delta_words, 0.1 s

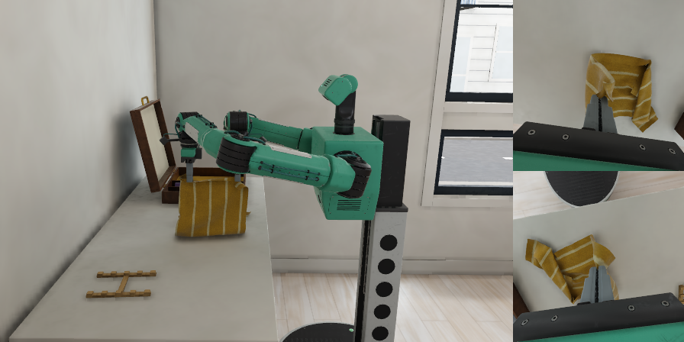R -61 452 1622, 0 100 -1, 2 -1 -100, 2. L -236 455 1613, -1 100 1, -2 -1 100, 2. Base. Camera 686, 0 25 97, 100 -2 0

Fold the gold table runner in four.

R right 9 up 18 away 38 tipaway 0 open 1 L right 9 up 17 away 38 tipaway 0 open 1 B500500500
